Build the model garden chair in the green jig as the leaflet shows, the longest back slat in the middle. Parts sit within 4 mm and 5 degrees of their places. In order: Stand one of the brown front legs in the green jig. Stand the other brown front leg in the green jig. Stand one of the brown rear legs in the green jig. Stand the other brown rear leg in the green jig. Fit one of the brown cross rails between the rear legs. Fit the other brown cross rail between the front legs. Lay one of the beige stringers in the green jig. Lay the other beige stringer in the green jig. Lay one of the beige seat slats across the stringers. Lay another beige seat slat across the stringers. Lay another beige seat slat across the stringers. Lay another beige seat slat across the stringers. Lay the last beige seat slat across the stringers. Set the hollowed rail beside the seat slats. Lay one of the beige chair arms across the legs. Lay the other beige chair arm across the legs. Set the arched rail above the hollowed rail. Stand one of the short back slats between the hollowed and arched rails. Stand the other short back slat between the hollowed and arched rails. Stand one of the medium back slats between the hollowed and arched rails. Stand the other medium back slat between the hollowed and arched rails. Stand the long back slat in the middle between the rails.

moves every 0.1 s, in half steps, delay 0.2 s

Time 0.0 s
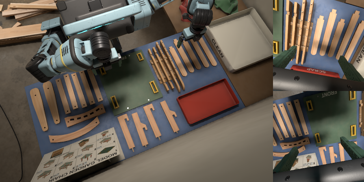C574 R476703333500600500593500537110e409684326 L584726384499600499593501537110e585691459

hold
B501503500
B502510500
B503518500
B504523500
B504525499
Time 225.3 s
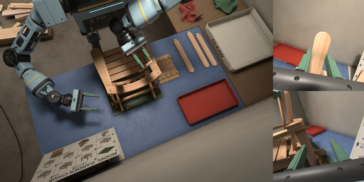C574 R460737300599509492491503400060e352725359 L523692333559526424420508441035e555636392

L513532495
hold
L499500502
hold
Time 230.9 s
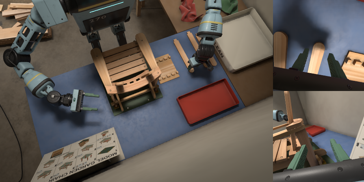C574 R461737300599509492491503400060e352725359 L604770367499600500408499461050e606682436

L500514500
L498526499
L498528499
L500526500
L500526500
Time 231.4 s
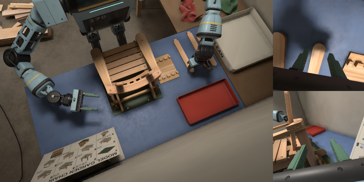C574 R461737300599509492491503400060e352725359 L604773367499600500408499462050e605683436

L500522500
L500512500
hold
hold
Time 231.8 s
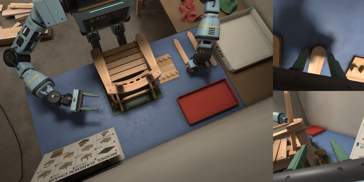C574 R461737300599509492491503400060e352725359 L604779367499600500408499461050e605686434

L500500500500502500460
L500500500500502500460
L500500500500500500460
hold
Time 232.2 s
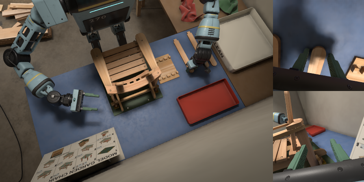C574 R461737300599509492491503400060e352725359 L604779367500600500408499462048e605686434

L500488500
L498470499
L491446496
L480428496
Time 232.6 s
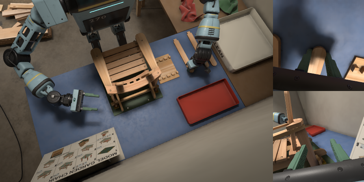C574 R461737300599509492491503400060e352725359 L604778367499600500408499462035e605685434

L467414495
L457408493e500462511
L455408493e497460501
L454410490
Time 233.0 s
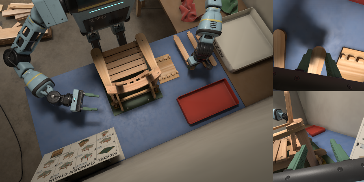C574 R461737300599509492491503400060e352725359 L600763366500600499407499462035e606680438

L460426492
L468442493
L480466496
L492486499
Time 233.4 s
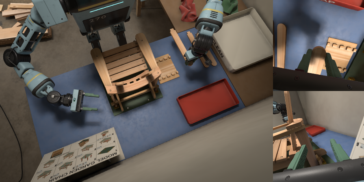C574 R461737300599509492491503400060e352725359 L590744364500600499407500462035e605673438

L498498499
hold
L500500500
L494488500
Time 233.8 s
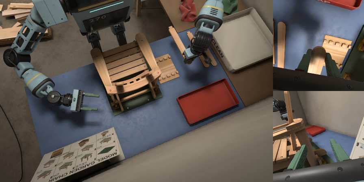C574 R461737300599509492491503400060e352725359 L587739364500600500407499462035e605671438

L483466495500498500500
L467440491
L451420487e492464484
L443406485e485454479
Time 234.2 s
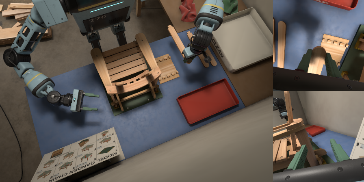C574 R461737300599509492491503400060e352725359 L585734363500600499408499462035e605670438

L439402486e482450475
L437402485496500498500e480454475
L436400482490500494500e479452478
L437404479479498487500e477448486
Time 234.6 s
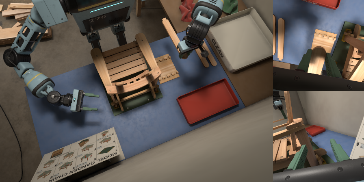C574 R461737300599509492491503400060e352725359 L572714360500600499408500462035e602661433

L437406474465498479500e474440496
L435406469456498475500
L429406467454496475500e468450483
L424412464452496474500e464458468
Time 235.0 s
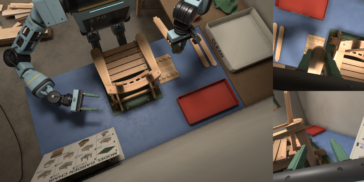C574 R461737300599509492491503400060e352725359 L558692355513597479408503460035e596649430

L419420460452498474500e458466450
L412432455452498476500e444462440
L404450450452498476500
L404478445452498474500
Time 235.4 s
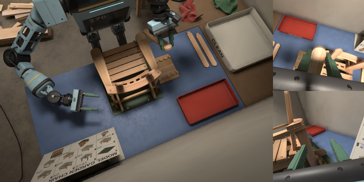C574 R461736300599509492491503400060e352725359 L541674347531579447410505456035e588639423

L407510442452498474500
L429540441455500477500e412492420
L462562439460500481500e429516425
L491566449469500485500e450524443
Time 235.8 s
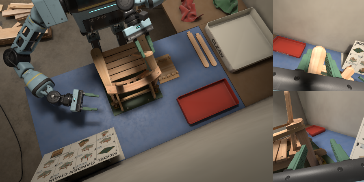C574 R460737300599509492491503400060e352725359 L520672335545547424412506452035e569631406

L511558461484500491500e473522465
L515538478494500498500e493514484
L509516493
hold
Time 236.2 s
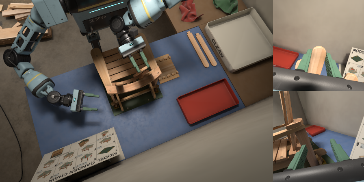C574 R461737300599509492491503400060e352725359 L518684325548528417413504451035e557634394

hold
L501500498
L502502494
L507504488
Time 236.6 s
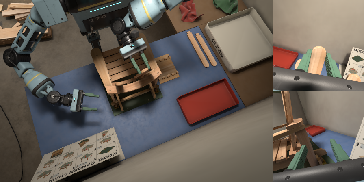C574 R461737300599509492491503400060e352725359 L519685325548528417413504451035e557635393

L511506485501498498500
L511508485
L505510489
L502508496
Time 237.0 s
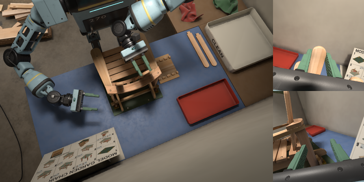C574 R461737300599509492491503400060e352725359 L521687322549528417413505450035e558636393

L500508500
L499508502
L498510504
L498512504
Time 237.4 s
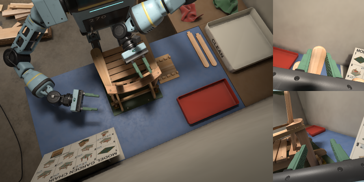C574 R461737300599509492491503400060e352725359 L521688321549528417413505450035e558637392

L499510502
hold
hold
hold
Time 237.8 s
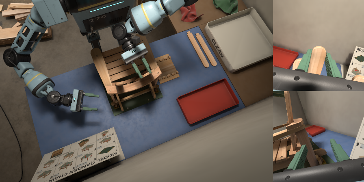C574 R461737300599509492491503400060e352725359 L521691321549528417413505450035e558639391

L499504502
L499508502
L498510504
L498510504
hold
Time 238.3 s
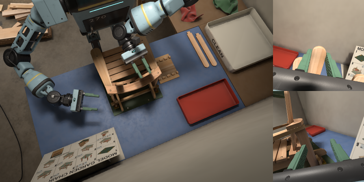C574 R461737300599509492491503400060e352725359 L521692322549528417413505450035e557639390

L500502500500500500514
L500500500500500500511
hold
hold
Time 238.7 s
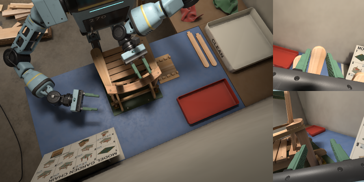C574 R461737300599509492491503400060e352725359 L520693322549527417413505450040e557640390

hold
hold
L495480507
L495460513e501474520
L507458520e509468530
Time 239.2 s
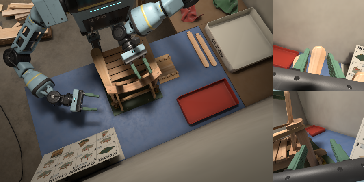C574 R461737300599509492491503400060e352725359 L520692322549528417413505450046e557640390

L524468527
L547488532
L566512534500500500503
L585530535e572514547
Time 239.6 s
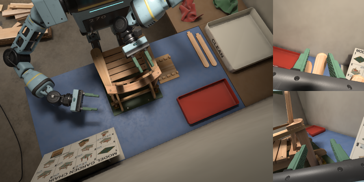C574 R460736300599508492491503400060e352725359 L523684327549527417413505450046e560634396

L597540538502500501496e578520558
L598550540507500505500
L596558540516500509500e598560577
L593564536527502513500e603584592
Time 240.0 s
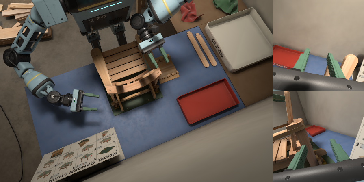C574 R460737300599509492491503400060e352725359 L543691335548529417413505451045e575637406

L593570536536502517500e589576606
L591574537542502519500e569572606
L588574538543504522500
L586576538543504522500
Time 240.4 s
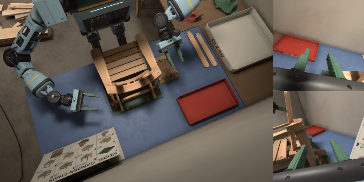C574 R461737300599509492491503400060e352725359 L564706343543552426412506453045e597652426

L586576538543504522500e520548567
L585578539547502523500e515546547
L585578541547502523500e507530531
L583574540546504525500e504516512
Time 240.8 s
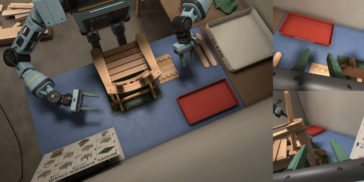C574 R461737300599509492491503400060e352725359 L583723352530579447410505457045e605665445

L584574543546504525500e502512494
L584570543547502523500e500520478
L585568546545502523500e501528466
L586564544534502518500e501526472
